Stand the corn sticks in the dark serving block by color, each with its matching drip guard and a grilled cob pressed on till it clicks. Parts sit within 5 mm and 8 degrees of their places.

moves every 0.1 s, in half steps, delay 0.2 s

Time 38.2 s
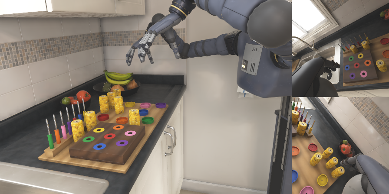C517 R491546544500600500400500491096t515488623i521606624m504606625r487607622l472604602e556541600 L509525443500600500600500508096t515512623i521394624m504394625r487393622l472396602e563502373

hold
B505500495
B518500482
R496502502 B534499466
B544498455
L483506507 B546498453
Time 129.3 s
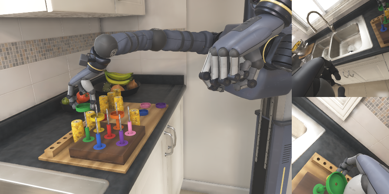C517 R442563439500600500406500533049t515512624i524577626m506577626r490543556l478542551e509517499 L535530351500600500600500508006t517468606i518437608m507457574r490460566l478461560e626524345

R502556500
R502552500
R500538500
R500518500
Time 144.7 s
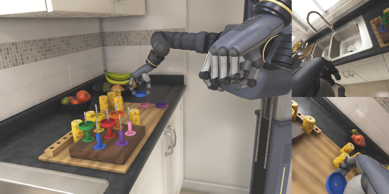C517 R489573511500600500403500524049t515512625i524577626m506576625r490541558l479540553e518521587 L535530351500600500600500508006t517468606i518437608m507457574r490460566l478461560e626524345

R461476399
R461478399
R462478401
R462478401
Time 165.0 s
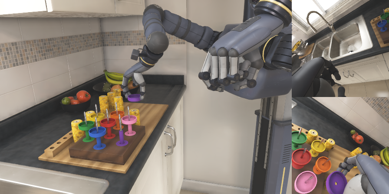C517 R483561455500600500416500554049t515513625i524578625m506578626r489543556l478542551e509491519 L535530351500600500600500508006t517468606i518437608m507457574r490460566l478461560e626523345

R464470409498474502500e508524440
R468482414498478502500e502544440
R471498424500484502500e502556444
R481516453500490502500e498552464
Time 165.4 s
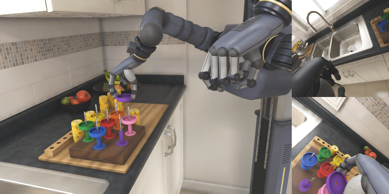C517 R477555437500600500408500538049t515513625i524578625m506578626r489543556l478542551e511495509 L535530351500600500600500508006t517468606i518437608m507457574r490460566l478461560e626524345

R491530481e493544489
R496522498498498500500e492526501
Re496508504
hold
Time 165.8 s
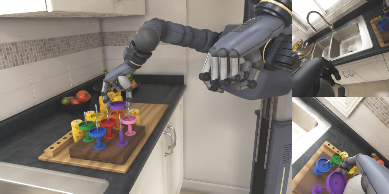C517 R473559428500600501405500532049t515513625i524578625m506578626r489543556l478542551e511506500 L535531351500600500600500508006t517468606i518437608m507457574r490460566l478461560e626524345

hold
R502510500
R502522502e494518502
R500526502e492530501
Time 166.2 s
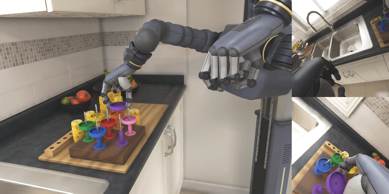C517 R473559428500600500405500531049t515513625i524578625m506578626r489543556l478542551e510507500 L535530351500600500600500508006t517468606i518437608m507457574r490460566l478461560e626524345

R500526502e492530501
R500530500e492536499
R500536500e492542501
R500548500t500513498i499494499
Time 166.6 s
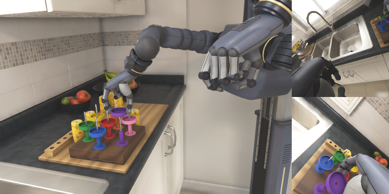C517 R473565428500600500405500532049t515513625i524578625m506578626r489543556l478542551e509512501 L535530351500600500600500508006t517468606i518437608m507457574r490460566l478461560e626524345

R500552500
R502546500e498532502
R502532500e498536504
R500516500e498528500
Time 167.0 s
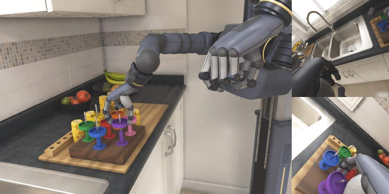C517 R473577428500600500405500531049t515514624i524578625m506578626r489543556l478542551e507522501 L535531351500600500600500508006t517468606i518437608m507457574r490460566l478461560e626524345

Re500510500
hold
hold
hold
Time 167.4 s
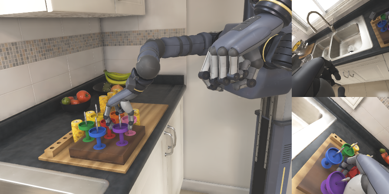C517 R473579428500600500405500532049t515514624i524578625m506578626r489543556l478542551e507525501 L535531351500600500600500508006t517468606i518437608m507457574r490460566l478461560e627523345

hold
R500502502t500506500i500497500m500497500
R500504502t499500500i500499500m500499500
Rt500498500i500502500m500501500
R500498500t500498500i500503500m500503500
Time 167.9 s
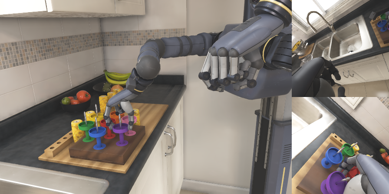C517 R473579428500600500405500532050t515513624i524578625m506578626r489543556l478542551e507525501 L535530351500600500600500508006t517468606i518437608m507457574r490460566l478461560e626523345

R500482500t500497500i500504500m500504500
R500462500t500496500i500505500m500506500r500499502l500499501
R502436502t500497500i500504500r501497503l501498505
R500416506t500499500i500503500r500498506l500499503
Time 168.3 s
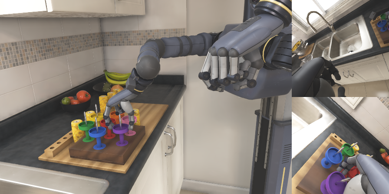C517 R473578428500600500405500532055t515510624i524581625m506581626r489543556l478542551e507524501 L535530351500600500600500508006t517468606i518437608m507457574r490460566l478461560e626523345

R494414528r500499504l501499506
R488428555t500505500i500496500m500495499r500500507l501499505
R484464583500498500500i500498500m500498499r500500504
R479502601t501509500i499496500m500496499r500500501l501500500
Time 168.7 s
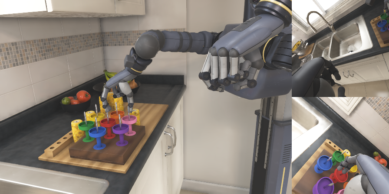C517 R473559432500600500405500532062t515508624i524585625m506585626r490540562l478540556e506513507 L535531351500600500600500508006t517468606i518437608m507457574r490460566l478461560e626523345

R477518609t500501500i500499500m500499500r500500501l500500501e475518605
R479520607500498500500t500504500i500496500m500497500r500501500l500499500e483520605
R479522605t500498500i500499500m500499500r500500501l500500501e493512606
R479520603500498500500t500499500r500500501e501510604
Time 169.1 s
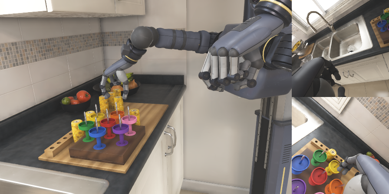C517 R468559454500600500405500530052t515514624i524581625m506581625r490540565l479539559e501515530 L534530351500600500600500508006t517468606i518437608m507457574r490460566l478461560e626523345

R479518605500496498500
R479520605
R479522607502498500500
R479520605502498500500
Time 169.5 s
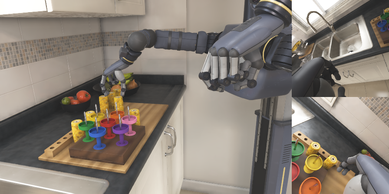C517 R463563478500600499404500528051t515514624i524580625m506580625r490540566l479539560e502518554 L535530351500600500600500508006t517468606i518437608m507457574r490460566l478461560e626524345

R479520603500498500500
R479520605500498500500
R479520605500496500500
R479520605
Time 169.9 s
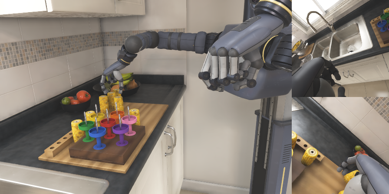C517 R459568498500600500404500527051t515514624i524580625m506580625r490540566l479539560e507520569 L535530351500600500600500508006t517468606i518437608m507457574r490460566l478461560e626524345

R479520605500498500500
R479518603
R479518599
R482518591500498500500
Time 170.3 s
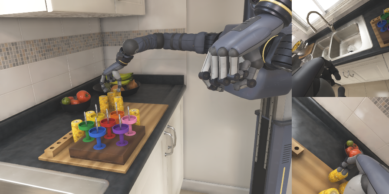C517 R455572521500600500403500524051t515514624i524580625m506580625r490540566l479539560e518523587 L535530351500600500600500508006t517468606i518437608m507457574r490460566l478461560e626524345

R487512569
R491506546
R495504522
hold
